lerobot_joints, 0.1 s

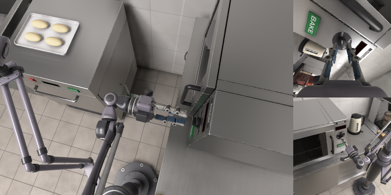R joints -56 12 132 -90 101 -30, 380 146 1154, 71 -71 0, 36 36 86, 28. Camera 244 62 1765, 12 31 -94, 87 -50 -5
{"j1.pos": -55.8, "j2.pos": 11.6, "j3.pos": 131.6, "j4.pos": -90.0, "j5.pos": 100.7, "j6.pos": -30.4, "grip.pos": 26}

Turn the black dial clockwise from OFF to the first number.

{"j1.pos": -54.2, "j2.pos": 10.9, "j3.pos": 131.7, "j4.pos": -89.9, "j5.pos": 99.1, "j6.pos": -30.3, "grip.pos": 26}
